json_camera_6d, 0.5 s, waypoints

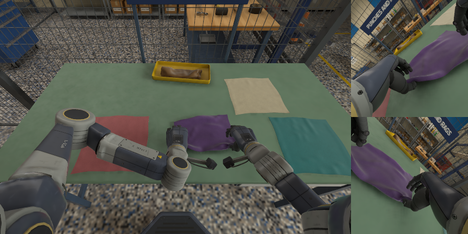R 228 98 644, 0 33 94, -12 -94 33, 31, tips 15 23 124, 21 70 125, 4 70 125, -13 71 122, -27 73 109. L 23 96 638, 0 28 96, -6 96 -28, 32, tips 15 -23 124, 21 -70 126, 4 -70 125, -13 -70 122, -28 -73 109. Base. Head 0 52. Camera 1451, 0 -61 -79
{"right": {"position": [0.228, 0.098, 0.644], "rotation": [-0.993, 0.111, -0.040, -0.118, -0.938, 0.326], "gripper": 0.031, "thumb": [0.015, 0.023, 0.124], "index": [0.021, 0.070, 0.125], "middle": [0.004, 0.070, 0.125], "ring": [-0.013, 0.071, 0.122], "little": [-0.027, 0.073, 0.109]}, "left": {"position": [0.023, 0.096, 0.638], "rotation": [0.998, 0.056, -0.018, -0.059, 0.958, -0.280], "gripper": 0.032, "thumb": [0.015, -0.023, 0.124], "index": [0.021, -0.070, 0.126], "middle": [0.004, -0.070, 0.125], "ring": [-0.013, -0.070, 0.122], "little": [-0.028, -0.073, 0.109]}, "base": [0.000, 0.000, 0.000], "head": [-0.001, 0.909]}

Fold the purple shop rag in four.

{"right": {"position": [0.237, 0.047, 0.625], "rotation": [-0.994, 0.096, -0.047, -0.106, -0.897, 0.430], "gripper": 0.047, "thumb": [0.015, 0.015, 0.124], "index": [0.021, 0.078, 0.125], "middle": [0.004, 0.078, 0.125], "ring": [-0.013, 0.078, 0.122], "little": [-0.027, 0.080, 0.109]}, "left": {"position": [0.016, 0.044, 0.623], "rotation": [0.995, 0.094, -0.044, -0.104, 0.896, -0.431], "gripper": 0.047, "thumb": [0.015, -0.016, 0.124], "index": [0.021, -0.078, 0.126], "middle": [0.004, -0.078, 0.125], "ring": [-0.013, -0.078, 0.122], "little": [-0.028, -0.080, 0.109]}, "base": [0.000, 0.000, 0.000], "head": [-0.001, 0.910]}
